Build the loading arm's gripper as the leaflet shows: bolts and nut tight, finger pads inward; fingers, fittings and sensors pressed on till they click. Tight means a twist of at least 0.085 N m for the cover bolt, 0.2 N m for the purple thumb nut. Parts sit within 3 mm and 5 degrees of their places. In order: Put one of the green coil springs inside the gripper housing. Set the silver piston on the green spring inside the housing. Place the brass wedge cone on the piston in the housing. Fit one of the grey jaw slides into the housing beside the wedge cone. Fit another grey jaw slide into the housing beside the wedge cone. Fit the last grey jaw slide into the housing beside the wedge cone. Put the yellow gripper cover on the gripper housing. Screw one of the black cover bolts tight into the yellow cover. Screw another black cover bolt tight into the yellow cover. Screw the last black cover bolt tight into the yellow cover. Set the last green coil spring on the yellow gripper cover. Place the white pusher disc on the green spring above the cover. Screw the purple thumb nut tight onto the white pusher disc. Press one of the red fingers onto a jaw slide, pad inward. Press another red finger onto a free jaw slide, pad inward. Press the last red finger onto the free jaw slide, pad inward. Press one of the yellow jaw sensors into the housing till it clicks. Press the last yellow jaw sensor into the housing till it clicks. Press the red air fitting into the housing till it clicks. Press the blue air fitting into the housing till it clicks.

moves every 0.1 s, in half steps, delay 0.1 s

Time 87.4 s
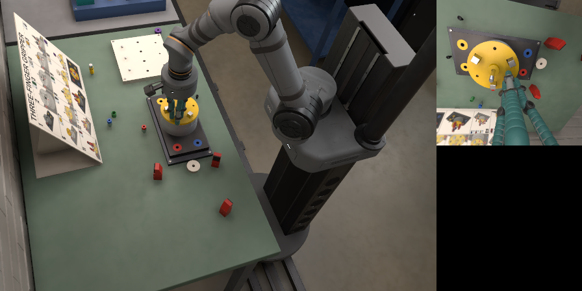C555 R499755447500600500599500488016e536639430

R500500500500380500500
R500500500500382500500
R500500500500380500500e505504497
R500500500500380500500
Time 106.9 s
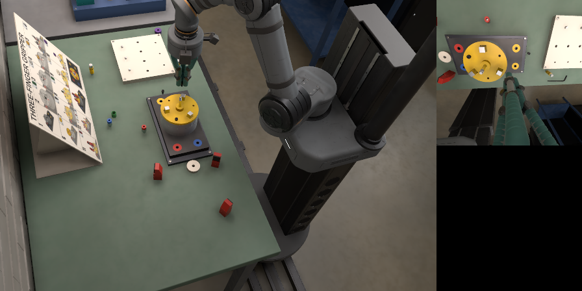C555 R499745473500600500404500528008e537638442

R463496462500408500500
R470514469500424500500
R479528478498446501500
R490536487498474501500
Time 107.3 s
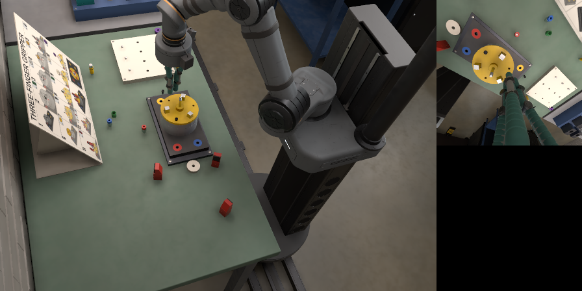C555 R493746467501600500403501475008e534638440

R498530497501492502500
hold
R501502502
R500500500
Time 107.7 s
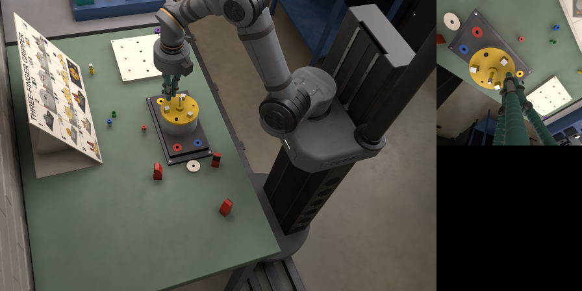C555 R493751466500600500405500468008e531640441

hold
hold
hold
R500508500
R500516500
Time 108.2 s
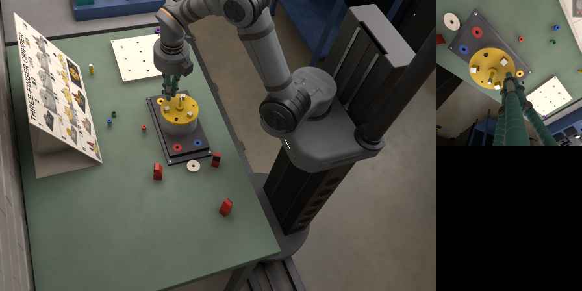C555 R492751466500600500405500468008e531640441

R500522500
R502520499
hold
R502506499
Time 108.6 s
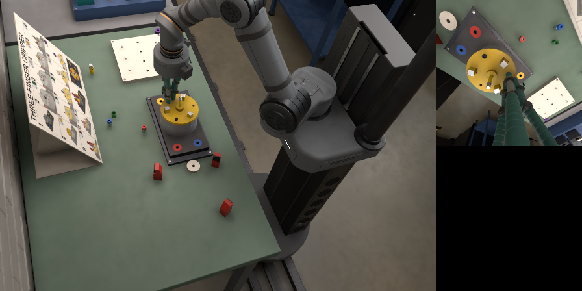C555 R492755466500600500405500468008e529642442

hold
hold
R500506500497548499500
R500506500497596499500e503510498
R500506500500614500500
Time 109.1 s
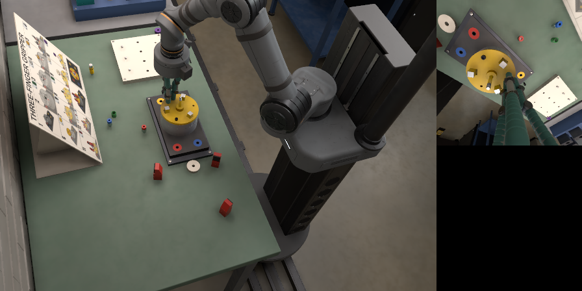C555 R492755466500600500402500481008e529642442

R500506500500614500500
R500506500500616500500
R500506500497614499500
R500506500497616499500
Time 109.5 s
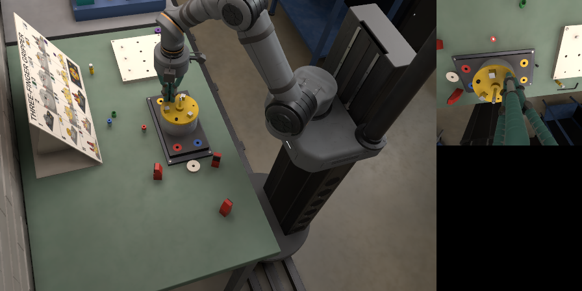C555 R492755466500600501421499561008e530643441

R500506500500616500500
R500506500500616500500
R500506500498616501500
R500506500498616501500
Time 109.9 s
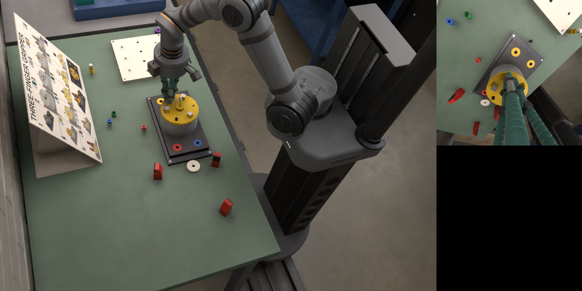C555 R492755466500600501495499600008e530644441

R500506500499616498500e504510500
R500506500499616498500
R500506500500616500500
R500506500500616500500
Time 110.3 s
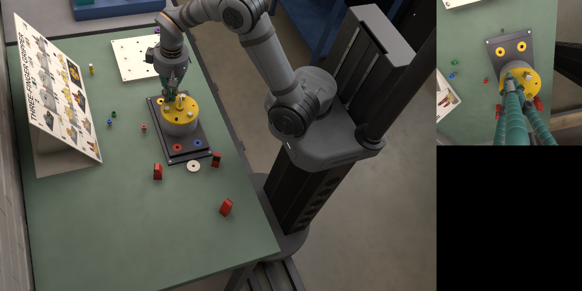C555 R492755466500600500579500561008e531645440

R500506500500616500500
R500506500500616500500
R500506500500616500500
R500506500500616500500e508512498
